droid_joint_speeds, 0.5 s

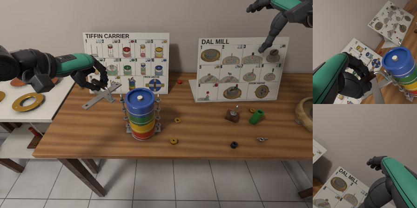R joints 55 74 -34 115 54 -46 34, 578 -295 379, 56 10 -82, 81 14 57, 96, tips 15 -19 120, 21 113 120, 3 113 122, -12 114 118, -26 105 102. L joints 27 63 -16 127 70 -55 5, 473 174 255, 27 -21 -94, -73 59 -34, 9, tips 15 -35 124, 23 -59 125, 7 -58 125, -10 -42 57, -22 -42 52. Torso joints 304. Base. Head 0 42. Camera 112 0 541, 70 0 -72, 0 -100 0

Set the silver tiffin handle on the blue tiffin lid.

[0.00, 0.00, 0.00, 0.00, 0.00, 0.00, 0.00, 0.00, 0.000, 0.000, 0.000, 0.000, 0.000, 0.000, 0.000, 0.000, 0.000, 0.000, 0.000, 0.000, 0.000, 0.000, 0.000, 0.67, -0.33, -0.16, -0.44, 0.71, -0.55, -0.73, 1.00, 0.000, 0.000, 0.000, 0.000, 0.000, 0.000, 0.000, 0.000, 0.000, 0.000, 0.000, 0.000, 0.000, 0.000, 0.000, 0.000, 0.000, 0.000, 0.000, 0.00, 0.00]
